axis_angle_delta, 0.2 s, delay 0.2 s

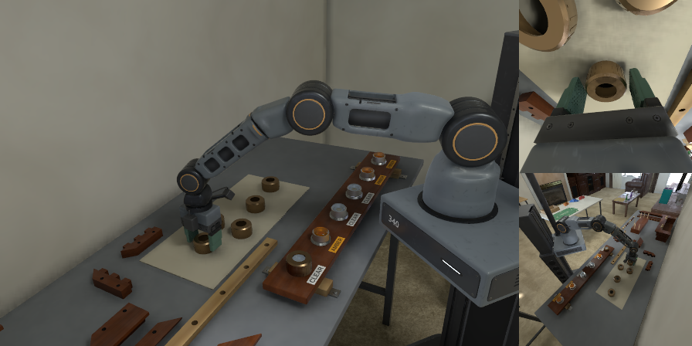R 557 -334 831, 1 0 -100, -58 81 0, 70. Base. Camera 705 584 1474, -29 -85 -45, -93 36 -6

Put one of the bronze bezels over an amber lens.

position: 0.0 0.0 -0.2; gripper: 5.1
base: 0.0 0.0 0.0
